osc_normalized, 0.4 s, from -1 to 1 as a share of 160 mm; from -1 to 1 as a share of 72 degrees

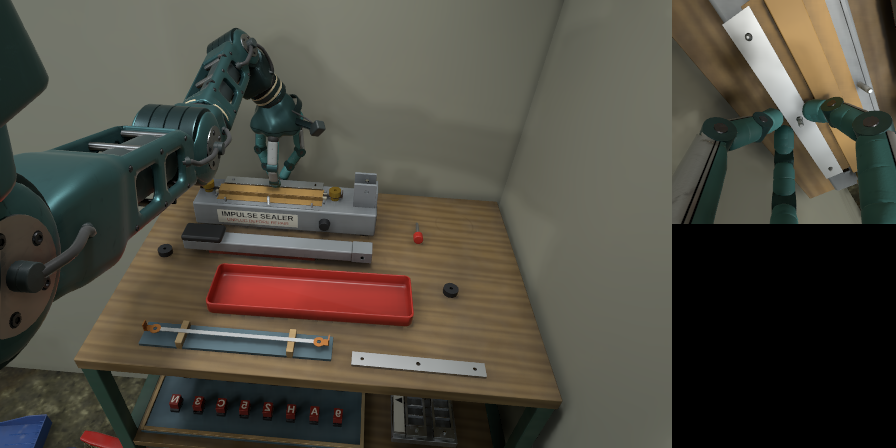R 680 -113 73, -7 1 -100, -43 90 4, 16, tips 0 -10 153, 24 14 152, -10 5 153. Base. Camera -88 -204 574, 78 -3 -63, 0 -100 4

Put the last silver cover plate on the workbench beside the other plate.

[0.000, 0.000, 0.000, 0.000, 0.000, 0.000, 1.00, 0.000, 0.036, -0.002, -0.020, -0.011, 0.002, 0.029, -0.018, 0.001, 0.000, 0.000, 0.000]
